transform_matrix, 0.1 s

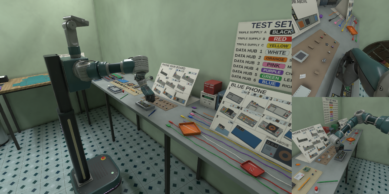R 481 -256 29, 2 -4 -100, -1 -100 4, 0, tips 18 37 105, 19 55 107, 7 44 71, -10 40 63, -22 39 56. Base. Camera -192 -1189 565, 51 76 -39, 82 -58 -5
matrix: 1.000 -0.006 0.019 0.481 -0.005 -0.999 -0.043 -0.256 0.019 0.043 -0.999 0.029; gripper: 0.000; thumb: 0.018 0.037 0.105; index: 0.019 0.055 0.107; middle: 0.007 0.044 0.071; ring: -0.010 0.040 0.063; little: -0.022 0.039 0.056
base: 0.000 0.000 0.000

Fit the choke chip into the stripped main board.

matrix: 0.960 0.278 0.037 0.491 0.279 -0.960 -0.030 -0.264 0.027 0.039 -0.999 0.029; gripper: 0.001; thumb: 0.018 0.038 0.106; index: 0.019 0.057 0.108; middle: 0.006 0.043 0.074; ring: -0.010 0.040 0.065; little: -0.022 0.039 0.059
